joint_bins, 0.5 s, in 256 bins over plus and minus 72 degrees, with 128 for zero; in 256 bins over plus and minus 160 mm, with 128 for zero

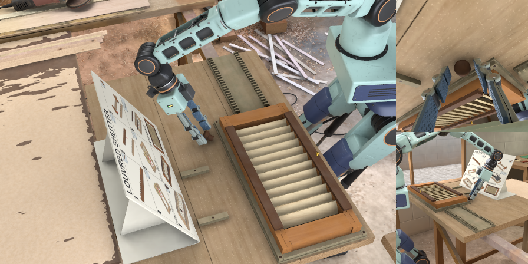R joints -29 66 -32 67 40 85 7, 512 170 35, -47 12 -88, -27 -96 1, 48. Torso joints 338. Camera 548 1135 1056, -2 -69 -73, -100 5 -2

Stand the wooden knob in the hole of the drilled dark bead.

128 128 128 129 128 127 128 33 128
